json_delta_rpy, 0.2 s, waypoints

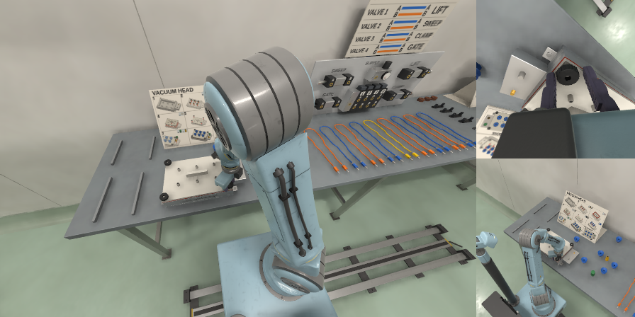R 376 118 78, 0 0 -100, -73 69 0, 39. Base. Camera 17 168 624, 65 -14 -75, -21 -98 0

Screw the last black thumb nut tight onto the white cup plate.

{"arm": {"position": {"x": 3.4, "y": 6.4, "z": 0.0}, "rotation": {"roll": 0.0, "pitch": 0.0, "yaw": 25.0}}, "base": {"forward": 0.0, "left": 0.2, "turn_left": 0.0}}
